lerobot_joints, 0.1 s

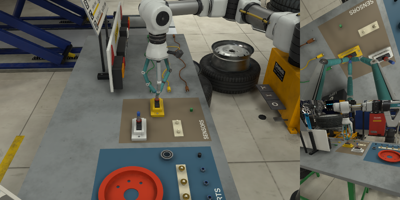R joints 91 80 -82 103 -90 94 171, 460 -409 85, 0 0 -100, 84 54 0, 8, tips 0 -10 199, 9 5 199, -10 6 199. Torso joints 289. Base. Camera 526 481 652, -3 -83 -56, -100 5 -1
{"j1.pos": 91.2, "j2.pos": 79.6, "j3.pos": -82.3, "j4.pos": 103.0, "j5.pos": -90.2, "j6.pos": 94.2, "j7.pos": 170.8, "grip.pos": 5, "thumb_x.pos": 0.0, "thumb_y.pos": -9.9, "thumb_z.pos": 198.9, "index_x.pos": 8.8, "index_y.pos": 5.2, "index_z.pos": 199.3, "middle_x.pos": -9.9, "middle_y.pos": 5.8, "middle_z.pos": 199.2, "t1.pos": 289.1, "forward.pos": 0.0, "left.pos": 0.0, "turn_left.pos": 0.0}

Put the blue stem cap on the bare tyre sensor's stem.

{"j1.pos": 91.7, "j2.pos": 79.6, "j3.pos": -82.7, "j4.pos": 103.0, "j5.pos": -90.0, "j6.pos": 94.3, "j7.pos": 170.8, "grip.pos": 7, "thumb_x.pos": 0.0, "thumb_y.pos": -12.5, "thumb_z.pos": 198.9, "index_x.pos": 10.5, "index_y.pos": 6.8, "index_z.pos": 199.3, "middle_x.pos": -12.2, "middle_y.pos": 6.9, "middle_z.pos": 199.3, "t1.pos": 289.1, "forward.pos": 0.0, "left.pos": -0.1, "turn_left.pos": 0.0}
